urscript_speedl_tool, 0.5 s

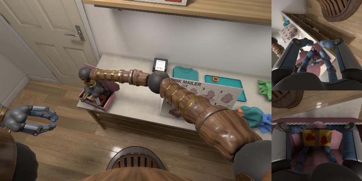R -282 836 454, 0 100 0, -36 0 93, 103, tips 0 -61 179, 62 -1 178, -2 61 179, -62 2 179. L -435 645 200, 75 67 3, -44 53 -72, 39, tips 0 29 179, 29 0 179, 0 -29 179, -29 0 179. Base. Head 0 58. Camera 1679, 0 85 53, 100 0 0

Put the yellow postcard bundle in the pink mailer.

speedl(in_tool([0.000, 0.000, 0.000, 0.00, 0.00, 0.00]), a=5) # right
rq_move(100) # right
set_thumb([0.000, -0.018, 0.001]) # right
set_index([0.021, -0.002, 0.001]) # right
set_middle([-0.002, 0.023, 0.001]) # right
set_ring([-0.025, 0.001, 0.001]) # right
speedl(in_tool([0.000, 0.000, 0.000, 0.00, 0.00, 0.00]), a=5) # left
rq_move(204) # left
set_thumb([0.000, 0.000, 0.000]) # left
set_index([0.000, 0.000, 0.000]) # left
set_middle([0.000, 0.000, 0.000]) # left
set_ring([0.000, 0.000, 0.000]) # left
set_base([0.000, 0.000, 0.000])
set_head([0.00, 0.00])
